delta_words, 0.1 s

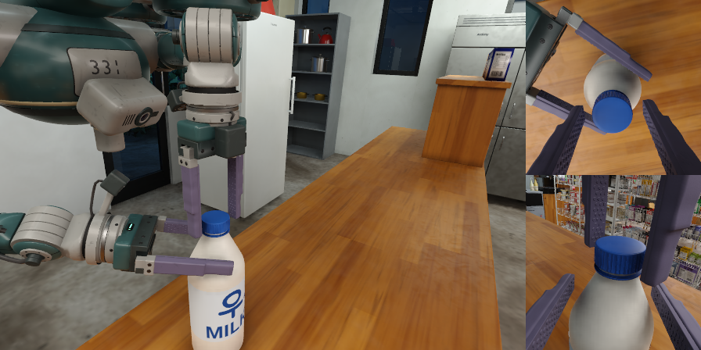R -49 257 374, 97 17 16, 16 0 -99, 80. L -58 207 372, 0 100 0, 65 0 76, 60. Camera 1387, 1 36 93, 100 -3 0

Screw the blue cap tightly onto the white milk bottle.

R right 0 tipaway 0 L right 0 tipaway 0
